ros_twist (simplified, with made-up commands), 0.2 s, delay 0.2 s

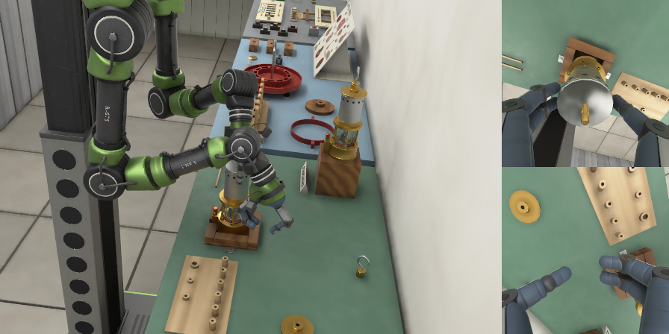R 422 -237 1021, 0 0 -100, -93 37 0, 34, tips 0 -26 130, 12 25 130, -12 25 131. L 334 -50 1068, 0 0 -100, 24 -97 0, 68, tips 0 43 146, 12 -42 147, -12 -42 147. Base. Camera 421 -1333 1901, -3 84 -54, 99 9 8

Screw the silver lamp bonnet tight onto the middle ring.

right_twist: {linear: {x: 0.000, y: 0.000, z: 0.000}, angular: {x: 0.00, y: 0.00, z: 0.00}}
right_gripper: {position: 0.033}
right_thumb: {thumb_x: 0.000, thumb_y: 0.000, thumb_z: 0.000}
right_index: {index_x: 0.000, index_y: 0.000, index_z: 0.000}
right_middle: {middle_x: 0.000, middle_y: 0.000, middle_z: 0.000}
left_twist: {linear: {x: 0.003, y: 0.003, z: -0.002}, angular: {x: 0.00, y: 0.00, z: 0.00}}
left_gripper: {position: 0.046}
left_thumb: {thumb_x: 0.000, thumb_y: -0.094, thumb_z: -0.012}
left_index: {index_x: 0.000, index_y: 0.044, index_z: -0.010}
left_middle: {middle_x: 0.000, middle_y: 0.044, middle_z: -0.010}
cmd_vel: {linear: {x: 0.000, y: 0.000}, angular: {z: 0.00}}
